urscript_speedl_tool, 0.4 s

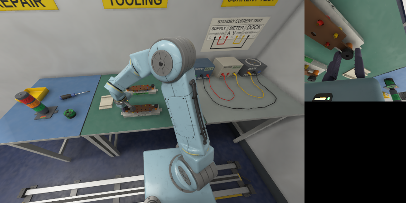R -177 524 371, 0 100 -1, -40 0 -92, 33. Base. Camera 585, 0 77 64, 100 0 0

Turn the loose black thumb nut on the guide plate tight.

speedl(in_tool([0.009, -0.001, 0.000, 0.00, -0.01, -0.51]), a=5)
rq_move(139)
set_base([0.000, 0.000, 0.000])
